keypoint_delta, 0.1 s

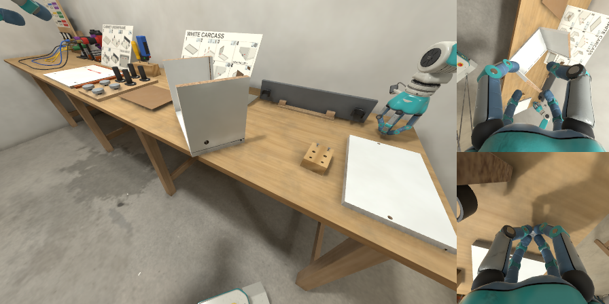R 542 293 439, 0 100 1, 56 0 -83, 9, tips 0 -11 123, 11 0 123, 0 12 123, -12 0 123. L -264 -20 290, 23 78 59, -60 -36 71, 61, tips 0 37 123, 37 0 123, 0 -37 124, -37 0 123. Base. Head -15 42. Camera 323, 0 67 74, 100 0 0

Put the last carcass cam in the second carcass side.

R500482501505501492495501507t500505497i492500496m500491495r508500496 L500500500497499503503502497t500500500i500500500m500500500r500500500 B500500500 E501500
